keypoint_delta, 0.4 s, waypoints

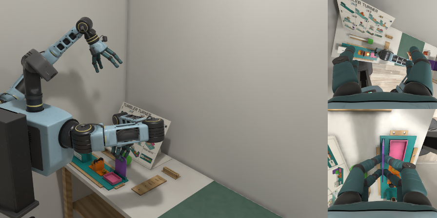R -172 796 1349, 1 100 1, -68 1 -73, 0, tips 19 -5 131, 19 8 131, -19 7 131, -19 -6 131. L -254 330 1437, 47 87 16, 81 -36 -47, 112, tips 19 66 131, 19 -66 131, -19 -66 131, -19 66 131. Base. Camera 1697, 2 35 94, 100 -7 0

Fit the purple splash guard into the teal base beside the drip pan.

R502511502t500513494i500482490m500480489r500518491 L500500500501500500501500500 B500500500
